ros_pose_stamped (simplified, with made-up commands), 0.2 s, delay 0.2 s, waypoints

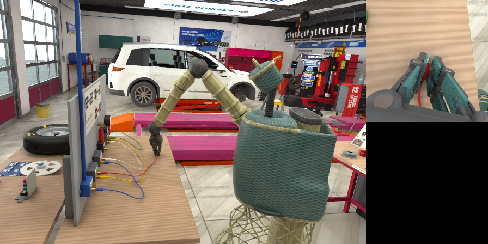R 701 -357 27, -2 -46 -89, -100 5 0, 12. Base. Camera 359 1366 725, 10 -96 -26, -99 -11 6
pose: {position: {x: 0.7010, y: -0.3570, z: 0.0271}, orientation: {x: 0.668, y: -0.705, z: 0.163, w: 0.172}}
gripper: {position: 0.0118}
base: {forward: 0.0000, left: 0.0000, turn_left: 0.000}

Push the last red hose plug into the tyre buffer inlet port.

pose: {position: {x: 0.7057, y: -0.3503, z: 0.0553}, orientation: {x: 0.709, y: -0.664, z: 0.173, w: 0.162}}
gripper: {position: 0.0000}
base: {forward: 0.0002, left: 0.0000, turn_left: 0.001}
